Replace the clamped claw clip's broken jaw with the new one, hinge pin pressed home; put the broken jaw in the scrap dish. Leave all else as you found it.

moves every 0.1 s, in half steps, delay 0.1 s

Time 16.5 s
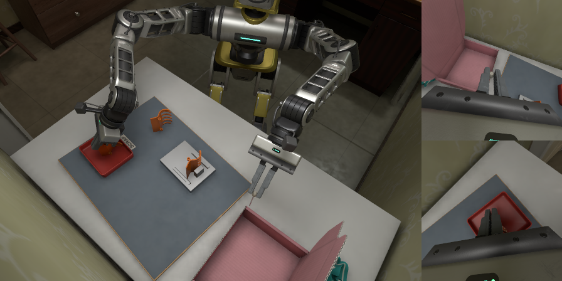C558 R415699364445582483470500595002e438652445 L528664312458557430414500551011e596643406

hold
hold
hold
R507490503
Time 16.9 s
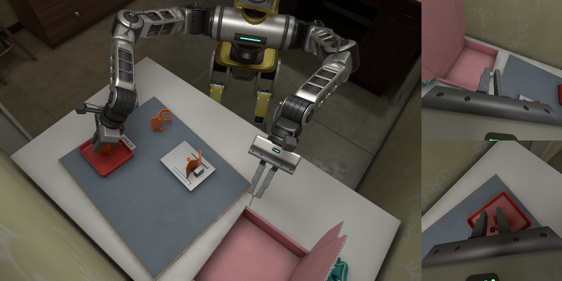C558 R415699364445582483470500595020e438652445 L528664312458557430414500551011e596643406

R519472506
R533458511
R542450514
R555460525
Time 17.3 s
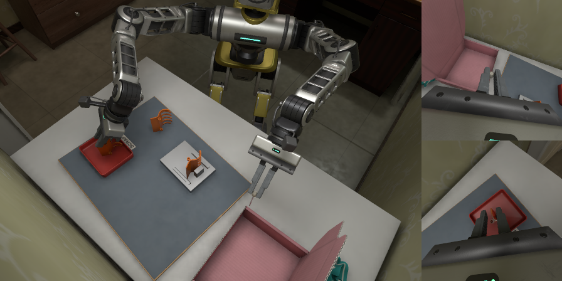C558 R420693366445582483470500595020e439649446 L528664312458557430414500551011e596643406

R572478539
R582494550
R588498555
R592500557
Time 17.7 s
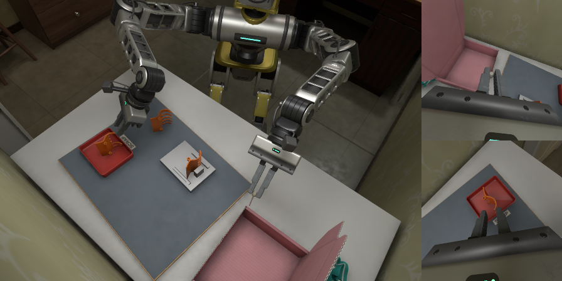C558 R436689375445582483470500595020e438644450 L528664312458557430414500551011e596643406

R594500556
R587500553e516476501
R578500548
R554506535
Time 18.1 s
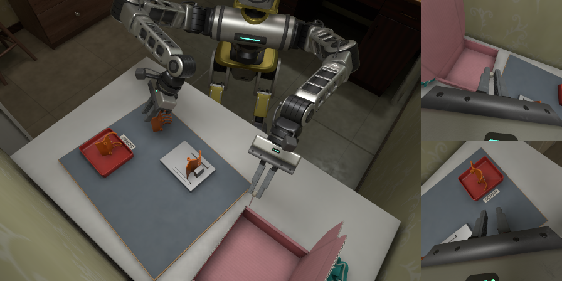C558 R455688387445582482470500595020e440640452 L528664312458557430414500551011e596643406

R526520519
R507522507502502499500
hold
hold
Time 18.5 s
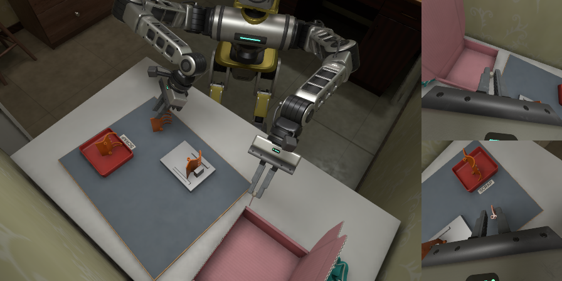C558 R460691390445582483471500596020e441639451 L528664311458557430414500551011e596643406

hold
R489514498
R478526496500502500500
R477530495
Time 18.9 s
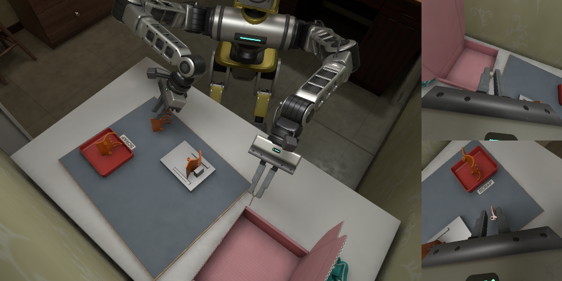C558 R459693390445582484471500596020e440640451 L528664312458557430414500551011e596643406

R481526494
R482526496
R485522496
R492514499
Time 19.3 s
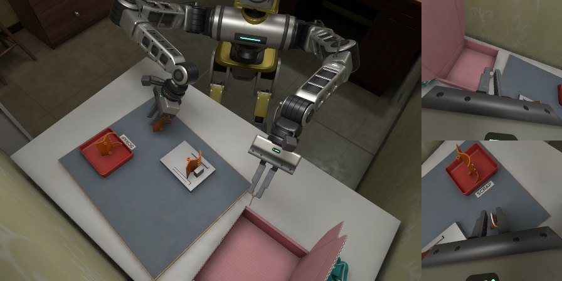C558 R455699389445582484472500596020e438643451 L528664312458557430414500551011e596643406

R497504500
hold
hold
R500500500500500500480
hold
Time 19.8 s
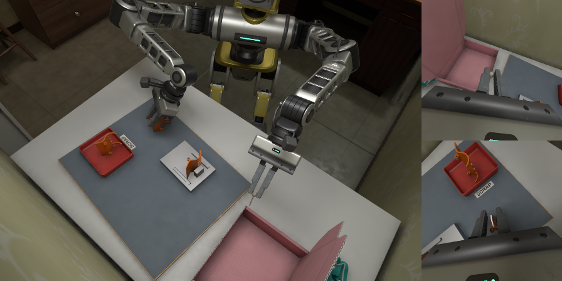C558 R454700389445582484472500596020e437644451 L528664312458557430414500551011e596643406

hold
hold
R502490499
R503472498
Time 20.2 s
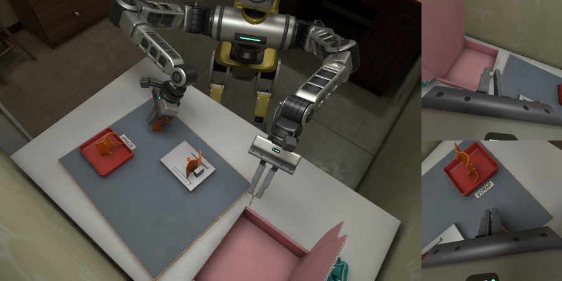C558 R454700389445582484472500596002e437644451 L528664312458557430414500551011e596643406

R509458489
R515454477
R524466458
R533486440
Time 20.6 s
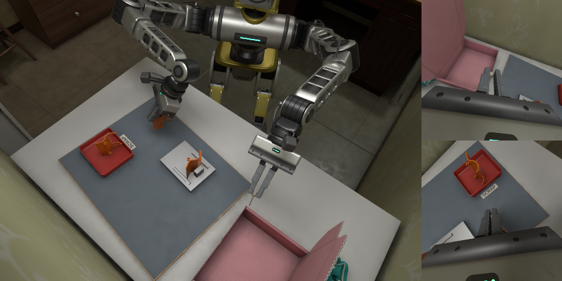C558 R456691385445582484472500596002e440641450 L528664312458557430414500551011e596643406

R543498425e564498445
R547502418
R545502419
R542504424
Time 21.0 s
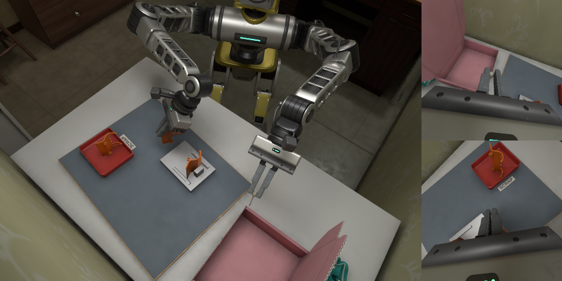C558 R466691369445582485472499596002e454641439 L528664312458557430414500551011e596643406

R535504436
R530504449
R524508461
R519512472
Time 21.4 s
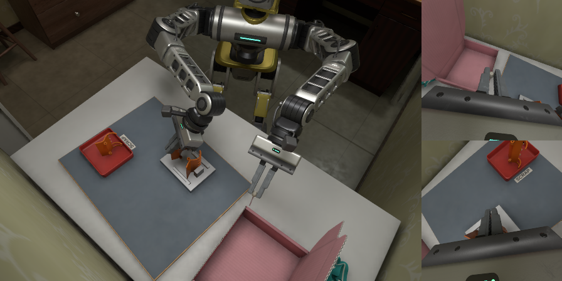C558 R473692356445582484472499596002e468646429 L528664312458557430414500551011e596643406

R513512484
R505506494
hold
hold
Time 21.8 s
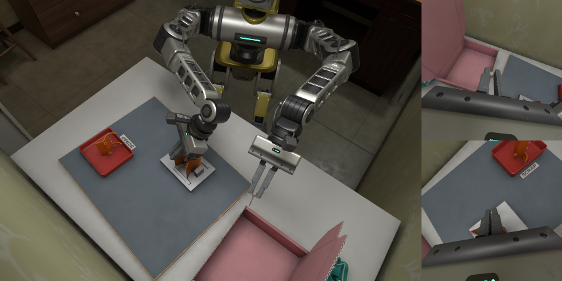C558 R475694353445582484472500596002e473649426 L528664312458557430414500551011e596643406

R500506497500498500500
R504512495
R507512493
R510508490
R512504489
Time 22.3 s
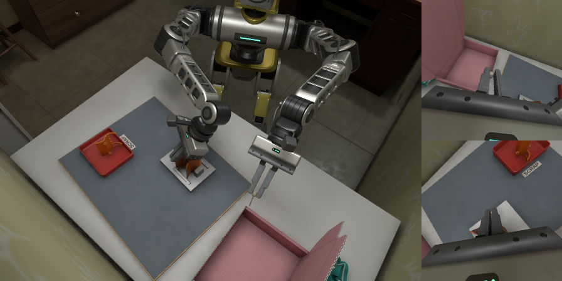C558 R476695352445582484471500596002e474650425 L528664311458557430414500551011e596643406

R511500487
R511498487
R509498491
R507500495
